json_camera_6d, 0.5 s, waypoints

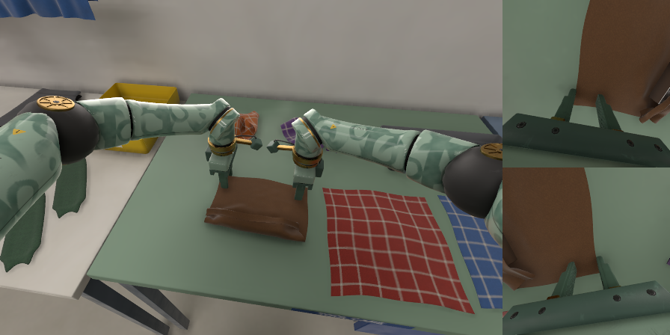R 134 61 666, 2 67 74, 18 -73 66, 38. L -72 31 692, 0 67 74, -18 73 -66, 38. Base. Head 8 48. Camera 1409, 0 -67 -74
{"right": {"position": [0.134, 0.061, 0.666], "rotation": [-0.983, -0.125, 0.136, 0.184, -0.730, 0.658], "gripper": 0.038}, "left": {"position": [-0.072, 0.031, 0.692], "rotation": [0.983, 0.139, -0.120, -0.183, 0.730, -0.658], "gripper": 0.038}, "base": [0.000, 0.000, 0.000], "head": [0.140, 0.838]}

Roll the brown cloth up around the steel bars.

{"right": {"position": [0.135, 0.063, 0.668], "rotation": [-0.983, -0.127, 0.135, 0.184, -0.731, 0.657], "gripper": 0.038}, "left": {"position": [-0.072, 0.032, 0.693], "rotation": [0.983, 0.139, -0.120, -0.183, 0.730, -0.658], "gripper": 0.038}, "base": [0.000, 0.000, 0.000], "head": [0.140, 0.838]}
